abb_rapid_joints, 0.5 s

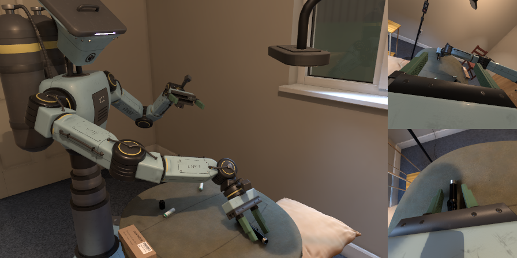R joints 67 21 -79 46 26 -66 -95, 688 -335 18, 52 -50 -70, -69 -72 0, 44. L joints 22 41 -13 129 -94 46 -2, 430 111 297, 46 -88 -7, -83 -46 32, 110. Torso joints 179. Camera 609 -1131 610, -12 94 -32, 99 12 -3
T_ROB_R: MoveAbsJ [66.9,21.2,-79.3,46.4,25.7,-65.7,-94.9], vmax, fine, tool0;
T_ROB_R: g_MoveTo 43.7;
T_ROB_L: MoveAbsJ [22.3,40.5,-12.8,128.7,-94.3,46.1,-2.0], vmax, fine, tool0;
T_ROB_L: g_MoveTo 110.0;
Set_torso [178.8];

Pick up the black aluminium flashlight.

T_ROB_R: MoveAbsJ [66.8,20.8,-79.2,45.6,25.5,-65.7,-94.7], vmax, fine, tool0;
T_ROB_R: g_MoveTo 3.7;
